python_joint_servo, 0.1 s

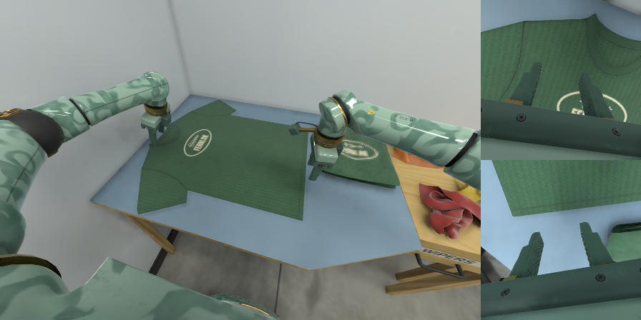R joints 89 20 -93 80 -128 102 -68, 527 -91 955, 0 -2 -100, 99 11 -1, 50. L joints 77 53 -76 73 100 -114 -27, 534 475 947, -2 32 -95, 99 10 1, 50. Torso joints 356. Base. Head 17 49. Camera 135 24 1389, 63 19 -75, 29 -96 0
right.servo_j([1.555, 0.348, -1.615, 1.388, -2.232, 1.788, -1.192])
right.gripper.move(0.050)
left.servo_j([1.338, 0.928, -1.319, 1.280, 1.738, -1.986, -0.477])
left.gripper.move(0.050)
torso.move(0.356)
base.move(0.000, 0.000, 0.000)
head.move(0.298, 0.851)

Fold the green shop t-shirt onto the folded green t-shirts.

right.servo_j([1.523, 0.308, -1.609, 1.322, -2.250, 1.764, -1.128])
left.servo_j([1.309, 0.953, -1.308, 1.272, 1.679, -1.932, -0.607])
